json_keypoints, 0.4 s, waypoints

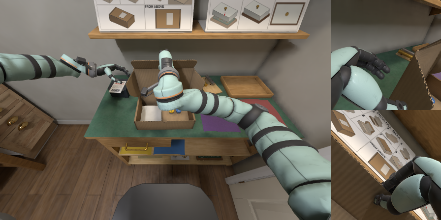R 568 5 315, 84 2 -54, 54 1 84, 0, tips 13 33 103, 17 44 106, 4 44 105. L 597 196 220, -32 -80 -50, -93 37 0, 50, tips 12 -8 104, 18 -71 105, 3 -70 105. Base. Head 0 43. Camera 152 1 538, 62 0 -79, 0 -100 0
{"right": {"points": [466.7, 3.4, 379.4, 562.6, 5.3, 306.7, 573.4, 5.4, 323.6], "thumb": [12.8, 33.4, 103.4], "index": [17.3, 43.8, 105.9], "middle": [4.4, 43.7, 105.1]}, "left": {"points": [635.8, 292.9, 280.0, 565.1, 209.3, 219.9, 629.7, 183.6, 219.9], "thumb": [12.4, -8.4, 104.2], "index": [17.8, -70.6, 105.0], "middle": [3.1, -70.4, 105.0]}, "base": [0.0, 0.0, 0.000], "head": [-0.002, 0.751]}

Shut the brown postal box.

{"right": {"points": [445.2, 3.6, 331.6, 554.6, 5.5, 281.2, 561.5, 5.6, 300.3], "thumb": [15.9, 55.2, 93.0], "index": [16.3, 26.5, 97.9], "middle": [3.6, 37.4, 101.5]}, "left": {"points": [637.1, 293.2, 279.4, 566.5, 209.4, 219.4, 630.7, 183.8, 219.4], "thumb": [12.5, -8.1, 104.2], "index": [17.5, -70.1, 105.0], "middle": [3.2, -70.2, 105.1]}, "base": [0.0, -0.5, 0.000], "head": [-0.003, 0.751]}
